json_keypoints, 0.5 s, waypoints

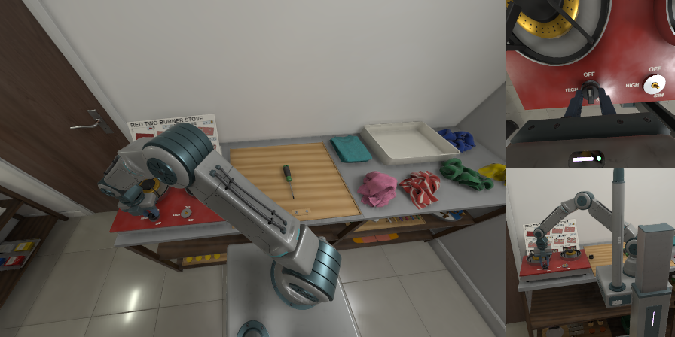R 325 531 111, 0 0 -100, 2 -100 0, 30. Base. Camera -1 144 759, 63 -6 -78, -9 -100 0
{"arm": {"points": [325.7, 530.7, 230.7, 324.9, 556.1, 110.8, 326.1, 506.3, 110.6]}, "base": [0.0, 0.0, 0.000]}

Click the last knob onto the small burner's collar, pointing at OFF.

{"arm": {"points": [349.6, 493.3, 290.9, 345.1, 516.3, 171.0, 353.6, 471.3, 170.8]}, "base": [0.2, 0.0, 0.000]}
